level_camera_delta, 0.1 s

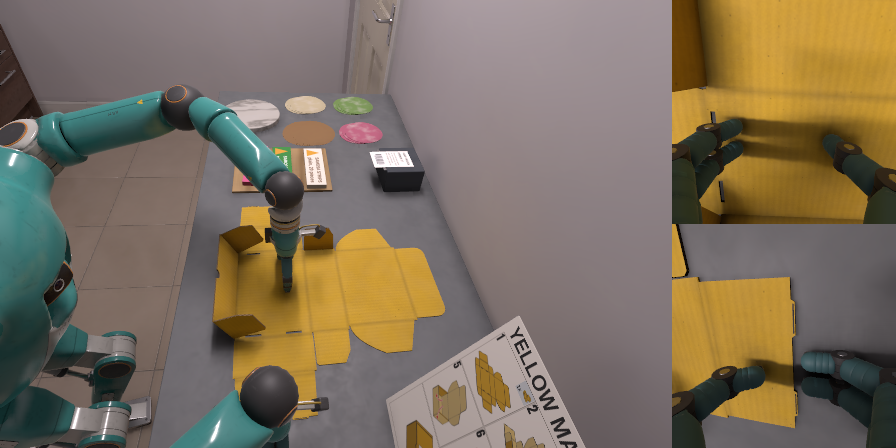R -51 734 273, -3 96 26, 14 26 -95, 29, tips 0 -24 129, 12 22 129, -12 22 129. L -58 719 584, 0 100 1, 14 1 -99, 74, tips 0 45 145, 12 -46 146, -12 -46 146. Base. Camera 1537, 5 69 72, 100 -8 0

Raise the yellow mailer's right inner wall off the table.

R500509503502500501502t500500500i500502501m500502503 L500513500499500501499t500500501i500501500m500501501 B500500500
